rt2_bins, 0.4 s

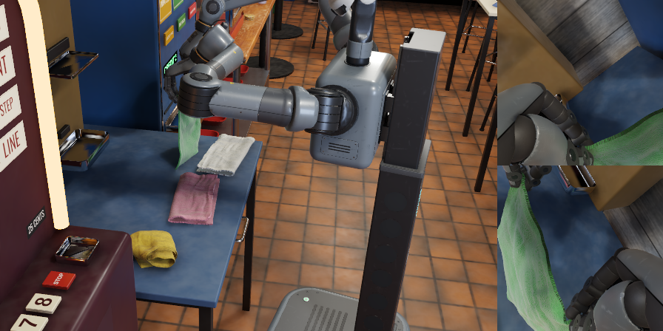R 594 -178 1018, -16 -19 -97, 74 62 -25, 0, tips 13 41 123, 24 52 125, 6 48 125, -13 48 121. L 569 15 1012, 7 2 -100, -97 -23 -7, 0, tips 16 -41 124, 24 -54 125, 6 -52 125, -13 -48 121. Base. Camera -198 1521 1705, 29 -83 -48, -94 -35 3

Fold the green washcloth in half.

0 161 136 115 130 118 128 254 128 128 128 128 128 128 128 128 128 128 128 128 160 136 114 131 116 128 255 128 128 128 128 128 128 128 128 128 128 128 128 128 128 128
